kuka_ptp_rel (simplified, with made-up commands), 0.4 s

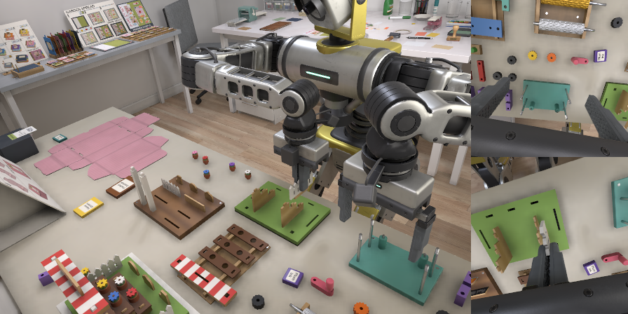R joints 100 -5 -91 97 -81 87 -83, 300 111 125, 0 0 -100, -8 100 0, 4. L joints 110 73 -92 110 -79 104 -142, 380 344 197, 0 0 -100, 0 -100 0, 110. Torso joints 296. Base. Camera 769 544 617, -48 -69 -54, -77 63 -12

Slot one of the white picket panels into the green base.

R: PTP_REL {A1 -4.90, A2 -4.31, A3 -7.53, A4 -1.29, A5 -5.53, A6 -6.62, A7 0.82}
R: GRIP(0.2)
L: PTP_REL {A1 -0.16, A2 0.06, A3 -0.10, A4 0.13, A5 -0.13, A6 -0.22, A7 0.03}
SET_torso({t1 1.6})
